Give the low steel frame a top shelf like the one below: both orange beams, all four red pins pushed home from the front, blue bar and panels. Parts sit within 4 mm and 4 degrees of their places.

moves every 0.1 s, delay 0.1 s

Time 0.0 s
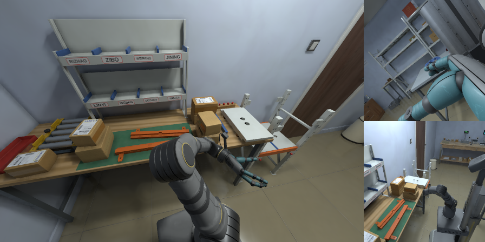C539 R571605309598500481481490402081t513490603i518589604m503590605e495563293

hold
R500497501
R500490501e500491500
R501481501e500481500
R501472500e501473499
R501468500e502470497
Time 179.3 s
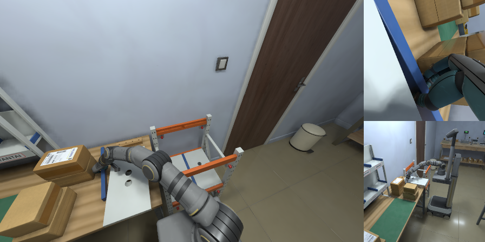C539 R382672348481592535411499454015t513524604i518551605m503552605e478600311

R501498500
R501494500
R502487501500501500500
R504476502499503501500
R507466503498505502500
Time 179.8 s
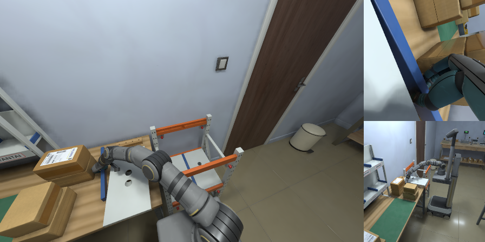C539 R383670348481592535411499454015t513524604i518552605m503552605e479599311

R513456504496507502500
R519449505495508502500
R527445508494509502500
R535446510494510502500
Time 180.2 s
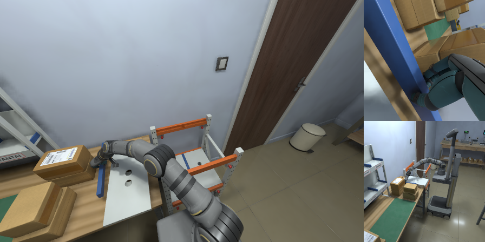C539 R386658349481592533408496460015t513524604i518552605m503552606e483588311

R543451513494510502500e533456492
R549456514495509500500
R554462516497507499500
R557467517498505498500
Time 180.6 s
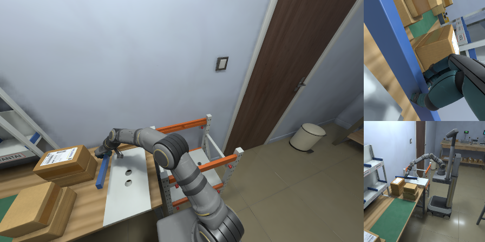C539 R399641352483594529405492471015t513524604i518552605m503552606e494573308

R561473518499503496500
R562477519500501495500
R563482519501500494500
R564485519502499494500
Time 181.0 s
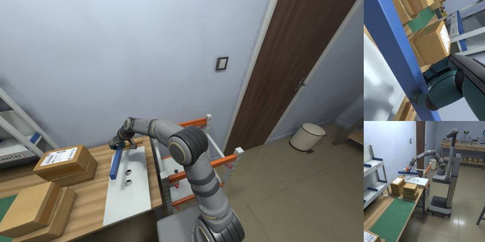C539 R419631358487595529403494476015t513524604i518552605m503552606e506563305

R565489519503498493500
R566491519504497492500
R566495519505496491500
R566497519505495490500
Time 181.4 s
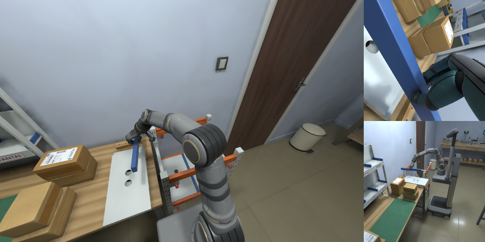C539 R440627364494595532403502474015t513524604i518552605m503552606e515558300

R565500519505495491500
R565502519505496492500
R565504519504496493500
R565506519503497494500
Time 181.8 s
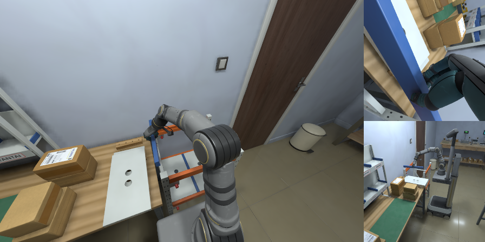C539 R463627370501593537406514470015t513524604i518552605m503552606e520556297

R565509519502498496500
R565511519502499497500
R565513519
R564515519
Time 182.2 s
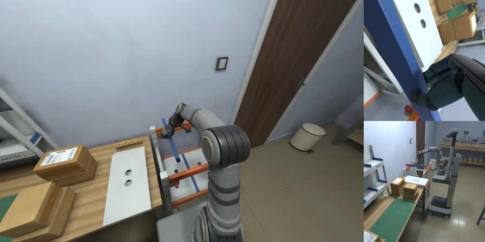C539 R485629377505591540407520468015t513524604i518552605m503552606e525555298

R562517518
R558518517
R550518514
R541516512
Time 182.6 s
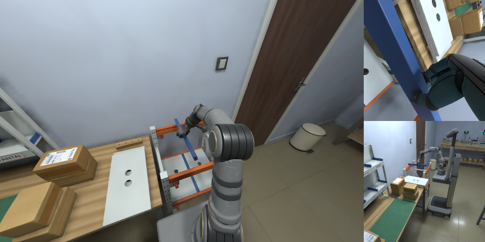C539 R506635383506591541408520467015t513524604i518552605m503552606e530558302

R529512509
R520508506
R511504503
R505502501
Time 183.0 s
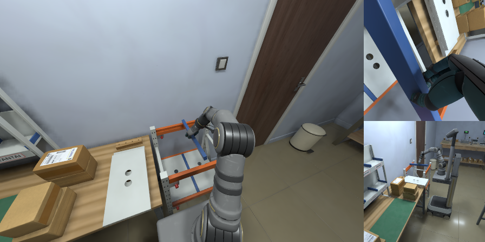C539 R518640386506591541408520468015t513524604i518552605m503552606e534561306

hold
hold
hold
hold
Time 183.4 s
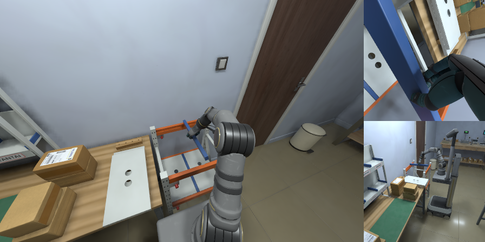C539 R519641386506591541408521468015t513524604i518552605m503552606e534561307

hold
hold
R499499500
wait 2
R498504499501499501500
R498509498503498501500
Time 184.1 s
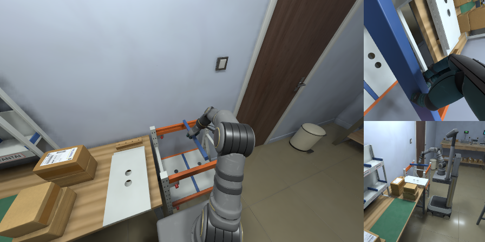C539 R519641386506591541408521468015t513524604i518552605m503552606e534561307

R498514498
R499515499
R499511502
R499508504
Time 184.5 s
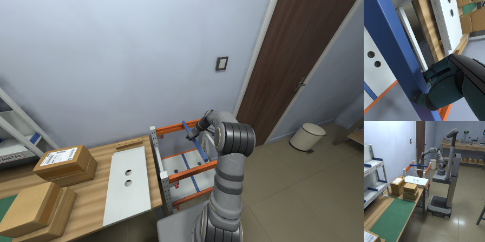C539 R518645386504590543408521467015t513524604i518552605m503552606e535561308

R499507503501500501500
R500510501502500501500
R500512499503500501500
R500512498503500501500
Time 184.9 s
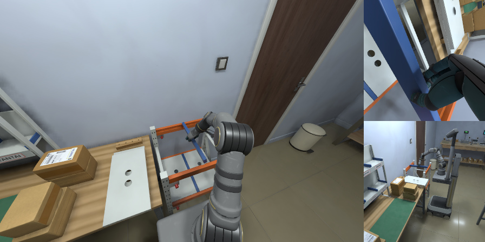C539 R518648387504590544408520467015t513524604i518552605m503552606e535563309

R499509498
R499506498
R497503499501500500500
R495502498
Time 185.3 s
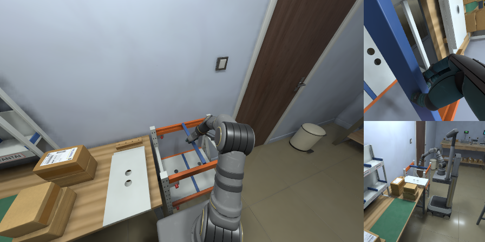C539 R518652387503589546408520467015t513524604i518552605m503552606e536563310

R493502498
R493502498499499501500
R497502500498500506500
R501502501496500511500e507508509
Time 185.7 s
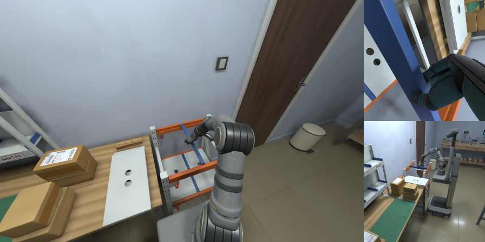C539 R516653386503588547408521467015t513524604i518551605m503552606e536563309

R505504502495500515500
R506505502495500516500
R505505502496500512500
R504503501
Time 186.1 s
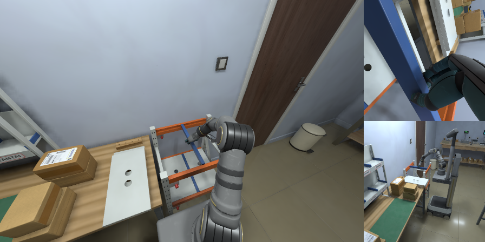C539 R516654386490590542406505467015t513524604i518552605m503552606e539566313

hold
R500501500
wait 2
R500502500t501509497i500495498m500496498
Rt499500500i500499500m500499500
Rt500499500i500501500m500501500
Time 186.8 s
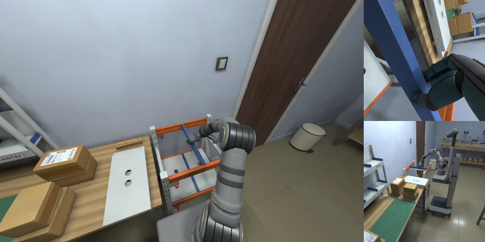C539 R517655387485590541406499467015t513524604i518552605m503552605e541568315

Rt500499500i500502500m500502500
Rt501499500i500502500m500503500
Rt501498500i500503500m500503500
Rt500494500i500507500m500507500
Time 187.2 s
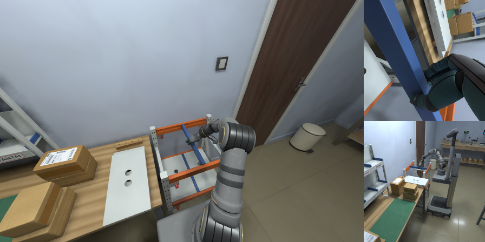C539 R517656386485590541406500467020t512522604i518554605m503554605e541568315

Rt500495500i500506500
Rt500498500
hold
R500493500
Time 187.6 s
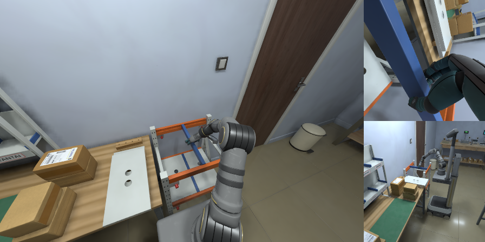C539 R517656386485590541406500467030t513517604i518560605m503561605e541568315

R501483498
R501473497
R502470496
R501475497
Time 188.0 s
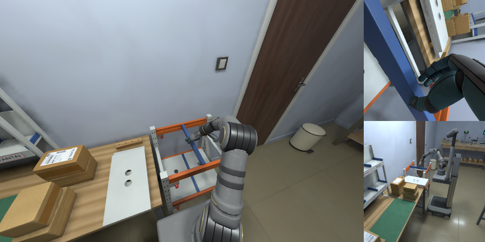C539 R517650386485590541406500467030t513518604i518560605m503561605e540566313

R501486498
hold
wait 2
Rt500499501i500502501m500499500
Rt500493502i499509502m500492495
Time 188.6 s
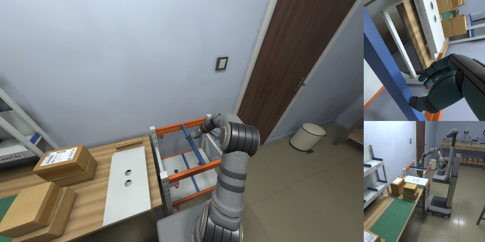C539 R518645385485590541406500467030t513518604i518560605m503561605e540564310

Rt500483501i497519501m501479480
Rt500476499i496524498m502479468
Rt500478497i496519496m501486468
Ri498511497m501495477
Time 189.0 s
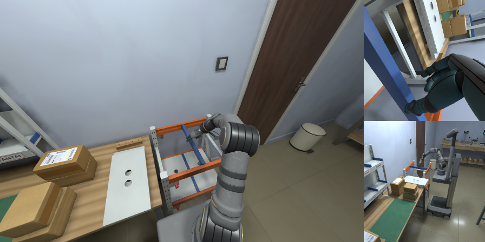C539 R518645385485590541406500467044t512503606i515578607m504542587e540564310

Rm501499489
Rm500499494
hold
hold
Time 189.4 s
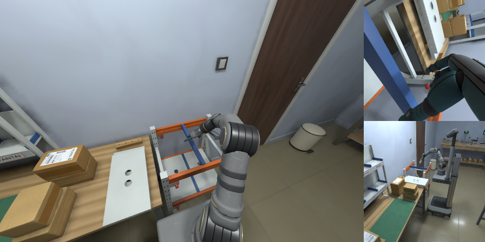C539 R518645385485590541406500467061t512490603i513589604m505537563e540564310

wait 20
R499498499t500502501i499498501
R490491495498502498500t500509500i499489499
R480484489496506496500t500514495i499484491
R467480482493511494500t500515490i500489493
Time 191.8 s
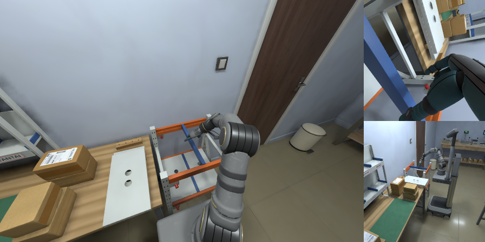C539 R516644384487591540405500468052t512495604i512581605m505536562e539563309

R458480477491515492500t501512487i501492488
R450481473490517492500t501510491i501490493
R445483470491519492500t500504499i500498500
R442486467493520493500t500509499i501492499m500500498
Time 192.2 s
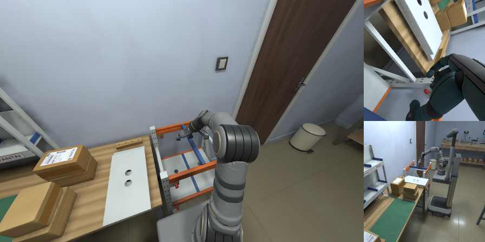C539 R502637376501595532401507484028t513511592i513567592m505536562e532557300

R441489465494520494500t500501499i500499499m500501500
R441492465495521496500i500500497
R441494465496521498500t500501498i500499498m500500501
R442497466497522500500t500506498i501491497m500500499
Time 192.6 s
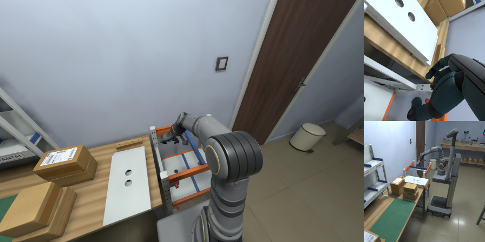C539 R483634364515596523401513507026t513513591i513566592m505537562e525552288

R442500466498523502500t501514496i503484494m500500497
R445503467498523504500t500501500i500498500m501500500
R447505468498523505500t500496501i499506502m500500501
R452507470499523506500
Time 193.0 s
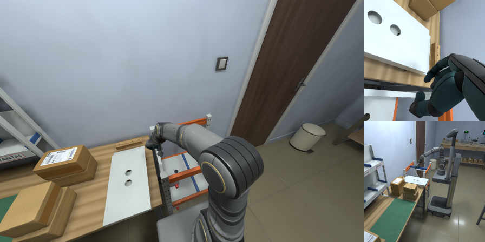C539 R463634353519597516406512533013t514521589i515556589m505537561e522551282

R455508473499524507500m500500501
R460510475499523508500
R463511477499523509500
R467513480499522510500
